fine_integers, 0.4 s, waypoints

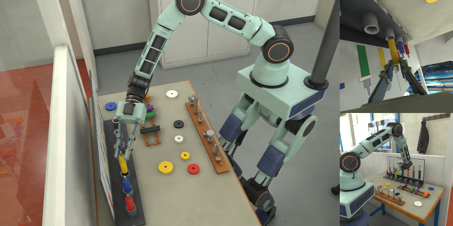R 663 -59 137, 64 64 -42, -71 71 1, 20. Base. Camera 891 630 946, -39 -63 -67, -83 56 -4
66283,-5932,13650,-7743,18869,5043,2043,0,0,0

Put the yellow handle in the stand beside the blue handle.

66283,-5932,11650,-7867,18808,5017,0,-38,-32,0
